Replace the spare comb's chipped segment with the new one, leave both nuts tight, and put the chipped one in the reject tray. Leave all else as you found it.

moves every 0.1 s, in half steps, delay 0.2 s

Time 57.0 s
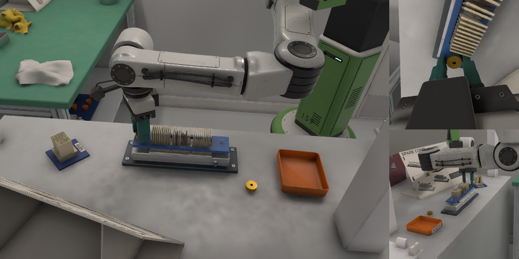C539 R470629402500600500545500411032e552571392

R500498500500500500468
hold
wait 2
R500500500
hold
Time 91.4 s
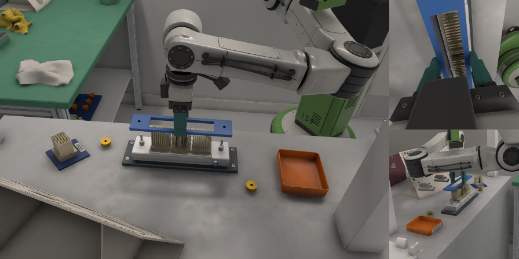C539 R496616396500600500505500600055e577571392

R497564419
R496578430
R498586442
R499584459e494536508
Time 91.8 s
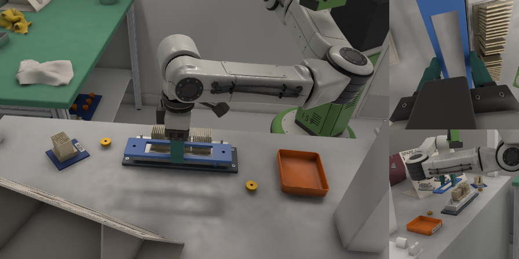C539 R495626379500600501505499600055e575577393

R499572477e495528507
R499552490
R499534498
R500518500
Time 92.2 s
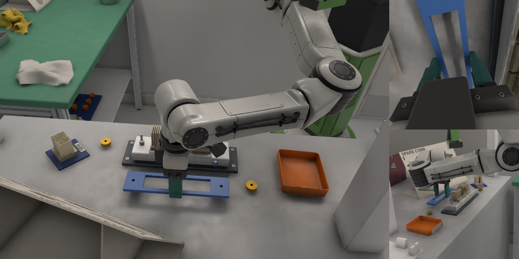C539 R494643371500600500505500600055e574583394

hold
hold
hold
hold
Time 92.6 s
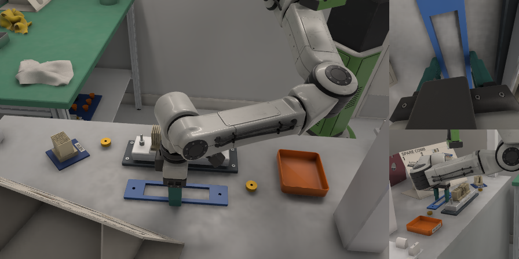C539 R494646371500600500505500600055e574584394

hold
R500502500
hold
hold
R501502502500500500515
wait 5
R500494500
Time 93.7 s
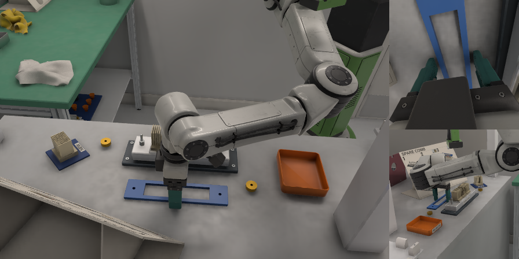C539 R495646371500600500505500600070e574584395

R500480500
R500454506
R500426516
R502410530e511454491
R502404548e514450491
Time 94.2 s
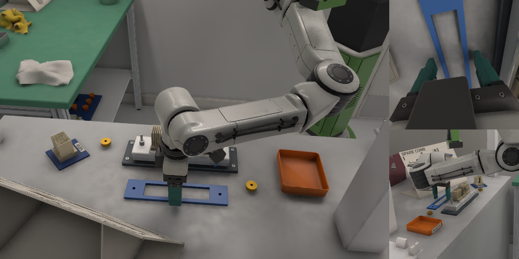C539 R495640372500600500505500600070e574581394

R503416566
R505434577
R504462583
R504490586
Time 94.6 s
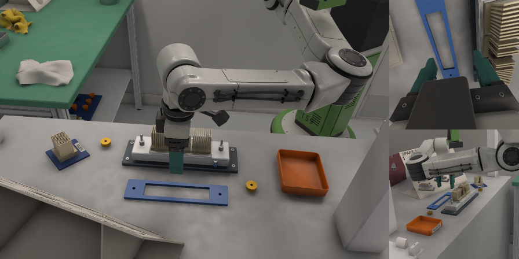C539 R495622383500600499505501600070e577573392

R504520573
R504540551e504524505
R500554528e505528506
R500560513e506534508
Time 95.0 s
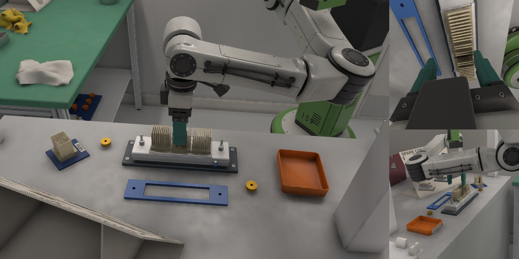C539 R496621399500600499505501600070e577576393

R500554503e506532508
R500540500e502524506
R500522500e503512503
Re501504502
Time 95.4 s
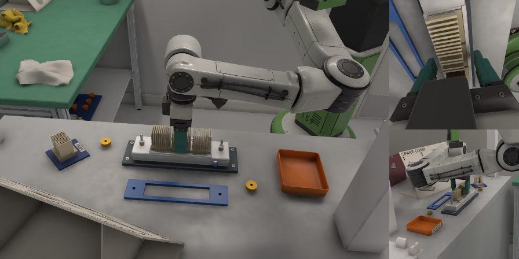C539 R496633401500600500505500600070e578582394

R500500500
hold
hold
R500498500500500500460
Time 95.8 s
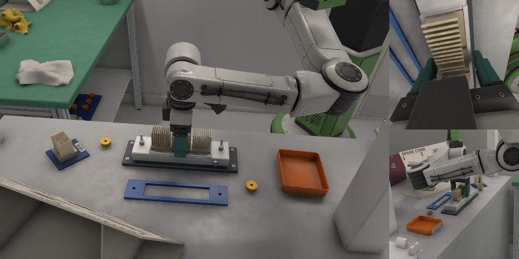C539 R496635401500600500505500600070e578583395

R500498500500500500460
R500500500500500500460
R500500500500500500460
R500500500500500500460
R500500500500500500460
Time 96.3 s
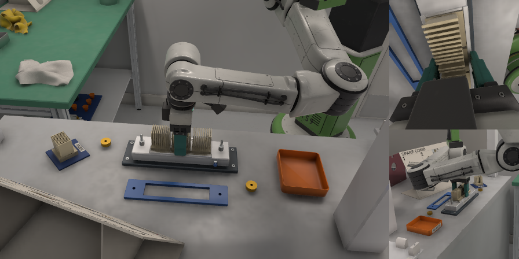C539 R496635401500600500505500600050e578583395

R500498500500500500490
R500486500500500500490
R500468500500500500490
R500442500
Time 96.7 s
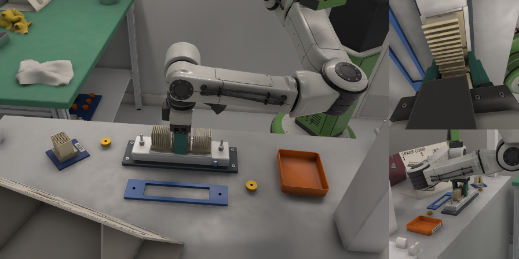C539 R496633401500600500505500600049e578582394

R501424502e501454489
R506426500e504444489
R513440500e508452494
R535460494e533472501
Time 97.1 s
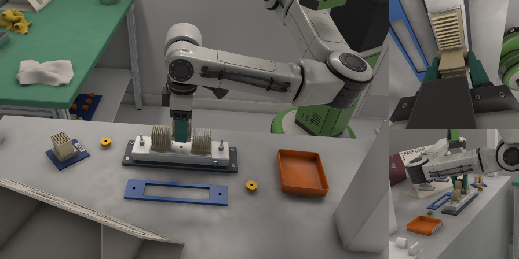C539 R497621401500600500505500600049e578574393

R559476492e559498511
R585492489e591504520
R602506487500502500500e605502532
R608516485e612492539
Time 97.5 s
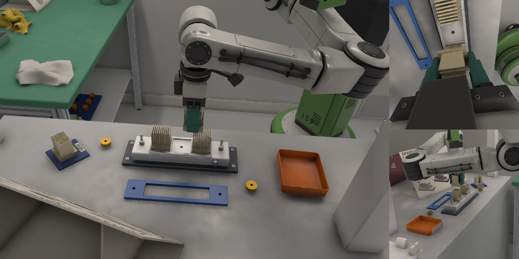C539 R508615399500600500505500600049e589571394

R606522486e608500548
R606526486502502499500e600506554
R606528486
R603530486500502500500
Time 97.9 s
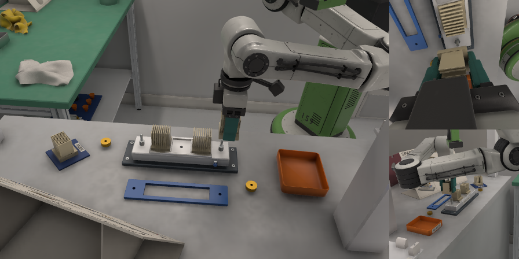C539 R530620396500600500506500600049e612571404

R603530486
R603532486500502500500
R603532486
R599530487e563504575
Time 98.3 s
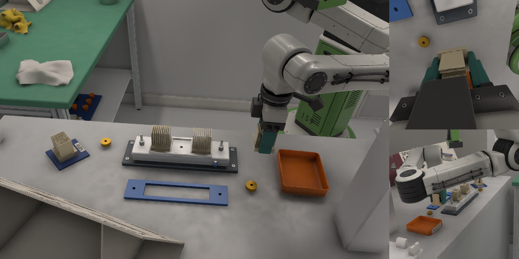C539 R552626393499600500508500600049e630576420

R590528489499502498500
R568520490
R542512494
R519506497
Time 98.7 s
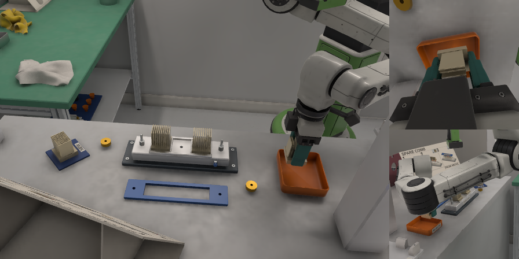C539 R570632391500600500509500600049e641577433

R507502499
hold
hold
hold
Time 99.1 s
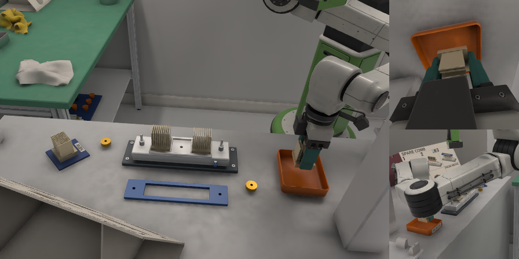C539 R573633390500600500509500600049e642577435

R501510502
R504522502
R506536500
R502542499500498500500
R500538500
